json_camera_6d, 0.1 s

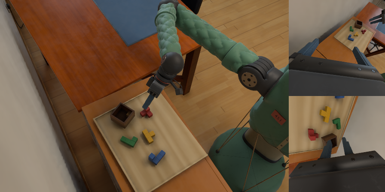R 11 33 1187, -46 76 46, -29 35 -89, 33. L 207 356 841, -72 -4 69, 48 -74 46, 110. Camera 1216, 0 -51 -86
{"right": {"position": [0.011, 0.033, 1.187], "rotation": [0.837, 0.544, -0.060, -0.294, 0.354, -0.888], "gripper": 0.033}, "left": {"position": [0.207, 0.356, 0.841], "rotation": [-0.493, -0.667, -0.559, 0.484, -0.744, 0.461], "gripper": 0.110}}

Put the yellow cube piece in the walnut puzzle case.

{"right": {"position": [0.030, 0.065, 1.201], "rotation": [0.880, 0.428, 0.205, -0.057, 0.525, -0.849], "gripper": 0.033}, "left": {"position": [0.207, 0.356, 0.841], "rotation": [-0.492, -0.667, -0.560, 0.484, -0.744, 0.461], "gripper": 0.110}}
